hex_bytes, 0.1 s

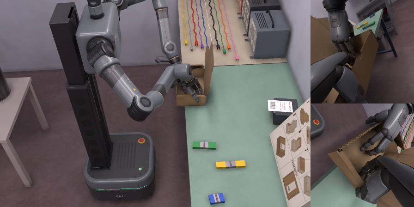R 123 1336 1403, 40 84 -36, 4 38 92, 29, tips 17 29 122, 26 77 125, 6 71 124, -15 69 121. L 42 1373 1547, 2 99 -14, -58 12 81, 96, tips 17 19 119, 29 -107 123, 6 -113 122, -18 -112 119. Base. Camera 2181, -5 69 72, 100 7 0

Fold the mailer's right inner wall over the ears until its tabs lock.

7FF8157F6807818814DBB800800800800800800800800800800800800800800800800800800000800800800800800800800800800800800800800800800
